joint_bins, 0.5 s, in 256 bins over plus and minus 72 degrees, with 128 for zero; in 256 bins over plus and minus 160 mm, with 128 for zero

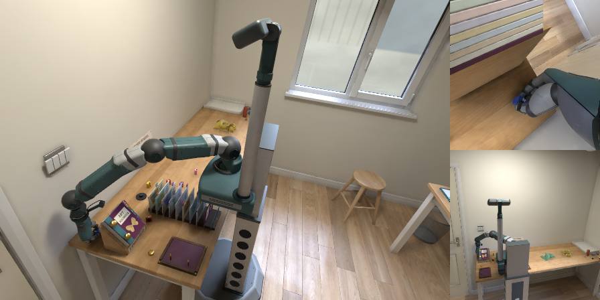R joints -40 76 48 59 -68, 546 377 29, 16 -60 -79, -27 74 -62, 9, tips 15 34 124, 21 59 125, 4 59 125. Torso joints 701. Base. Camera -127 925 967, 18 -83 -53, -96 -27 9

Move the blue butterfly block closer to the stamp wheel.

135 107 162 113 132 0 128 128 128 128 128 128 128 128 128 128 128 128 128
